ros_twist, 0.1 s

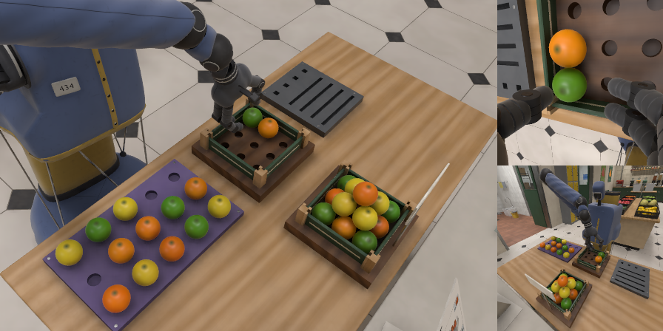R 517 259 108, -1 42 -91, 3 -90 -42, 58, tips 0 -41 176, 15 40 178, -15 39 178. Base. Camera 1122 -369 945, -43 47 -77, 67 74 8

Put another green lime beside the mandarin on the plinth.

twist: {linear: {x: 0.075, y: -0.277, z: -0.011}, angular: {x: -0.43, y: 0.03, z: -0.72}}
gripper: {position: 0.058}
thumb: {thumb_x: 0.000, thumb_y: 0.000, thumb_z: 0.000}
index: {index_x: 0.000, index_y: 0.000, index_z: 0.000}
middle: {middle_x: 0.000, middle_y: 0.000, middle_z: 0.000}
cmd_vel: {linear: {x: 0.000, y: 0.000}, angular: {z: 0.00}}
